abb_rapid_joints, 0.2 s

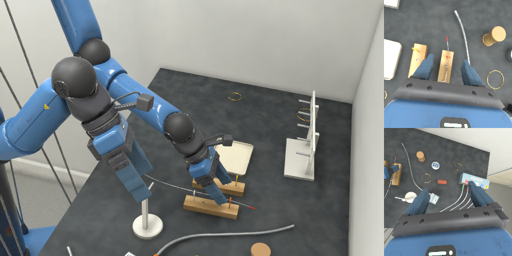R joints 5 11 131 0 -107 150, 539 -256 374, 57 -5 -82, 34 -90 29, 94. L joints -21 18 64 -19 -52 -145, 634 59 85, 57 5 -82, 10 -100 0, 67. Torso joints 816. Base. Camera 797 -855 1006, -22 76 -61, 95 31 5
T_ROB_R: MoveAbsJ [5.0,11.2,130.5,0.0,-106.9,149.8], vmax, fine, tool0;
T_ROB_R: g_MoveTo 94.0;
T_ROB_L: MoveAbsJ [-21.5,18.2,64.0,-19.2,-51.7,-145.0], vmax, fine, tool0;
T_ROB_L: g_MoveTo 67.0;
Set_torso [816.4];
Set_base [0.0,0.0,0.0];

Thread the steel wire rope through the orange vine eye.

T_ROB_R: MoveAbsJ [5.0,11.1,130.6,0.0,-106.9,149.8], vmax, fine, tool0;
T_ROB_L: MoveAbsJ [-22.6,14.5,73.9,-18.9,-57.5,-146.0], vmax, fine, tool0;
T_ROB_L: g_MoveTo 94.0;
Set_base [-0.2,0.0,0.0];
